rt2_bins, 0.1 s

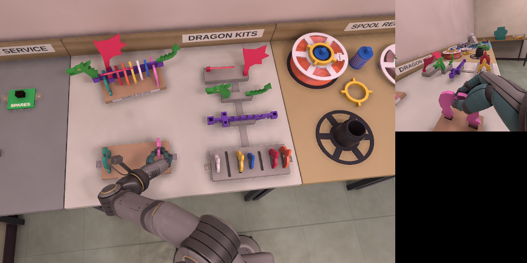R 492 201 96, 77 -3 -64, -2 -100 2, 2, tips 12 32 104, 18 46 106, 4 47 105. Base. Camera 213 139 981, 35 -6 -93, -11 -99 3

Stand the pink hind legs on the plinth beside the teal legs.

0 128 128 127 130 128 126 255 128 128 128 128 128 128 128 128 128 128 128 128
